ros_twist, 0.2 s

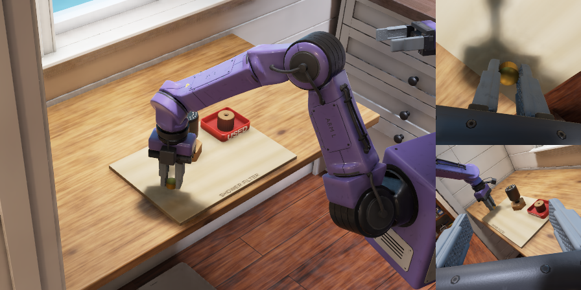R 447 -103 289, 35 93 -10, 89 -36 -26, 94. L 452 455 53, 0 0 -100, -65 -76 0, 23. Base. Camera -666 1014 1095, 69 -41 -60, -48 -88 5

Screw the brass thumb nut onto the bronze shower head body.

right_twist: {linear: {x: 0.000, y: 0.000, z: 0.000}, angular: {x: 0.00, y: 0.00, z: 0.00}}
right_gripper: {position: 0.094}
left_twist: {linear: {x: 0.110, y: -0.085, z: 0.195}, angular: {x: 0.00, y: -0.01, z: 0.71}}
left_gripper: {position: 0.013}
cmd_vel: {linear: {x: 0.000, y: 0.000}, angular: {z: 0.00}}
